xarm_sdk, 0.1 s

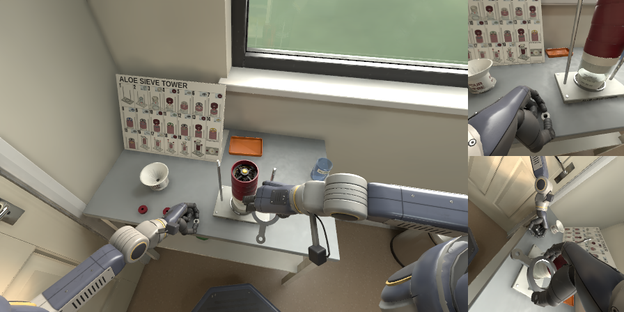R 330 -115 154, 25 -6 -97, 31 95 2, 73, tips 16 4 124, 24 91 125, 6 92 125, -10 43 56, -22 42 51. L 375 91 -1, -5 -57 -82, -100 8 0, 5, tips 19 -32 106, 19 -60 108, 7 -45 63, -10 -43 56, -22 -42 51. Base. Head -5 52. Camera 107 -7 684, 62 -5 -78, -9 -100 0
right.set_servo_cartesian([329.6, -115.0, 154.4, 178.9, 14.9, 161.6])
right.set_gripper_position(646)
right.move_thumb(15.5, 3.6, 124.4)
right.move_index(23.8, 91.2, 125.3)
right.move_middle(6.5, 92.0, 124.9)
right.move_ring(-10.1, 43.3, 56.2)
right.move_little(-22.3, 42.1, 51.0)
left.set_servo_cartesian([375.1, 90.7, -0.8, -180.0, -35.2, -94.8])
left.set_gripper_position(46)
left.move_thumb(18.8, -32.4, 106.1)
left.move_index(18.6, -60.5, 108.0)
left.move_middle(6.6, -44.7, 63.4)
left.move_ring(-10.3, -43.0, 56.3)
left.move_little(-22.1, -41.6, 51.3)
base.move(0.0, 0.0, 0.0)
head.move(-5.1, 51.6)

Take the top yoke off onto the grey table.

right.set_servo_cartesian([329.5, -114.7, 160.7, 179.0, 10.2, 161.6])
right.set_gripper_position(513)
right.move_thumb(15.6, 23.8, 123.5)
right.move_index(23.5, 82.0, 125.4)
right.move_middle(6.5, 81.6, 124.1)
right.move_ring(-10.1, 43.4, 56.1)
right.move_little(-21.7, 42.0, 51.6)
left.set_servo_cartesian([375.0, 90.8, -1.5, -180.0, -35.2, -94.8])
left.set_gripper_position(97)
left.move_thumb(18.8, -27.4, 107.1)
left.move_index(18.6, -64.5, 108.0)
left.move_middle(6.6, -44.7, 63.3)
left.move_ring(-10.4, -43.2, 55.9)
left.move_little(-21.7, -41.6, 51.3)
base.move(-0.1, 0.1, 0.0)
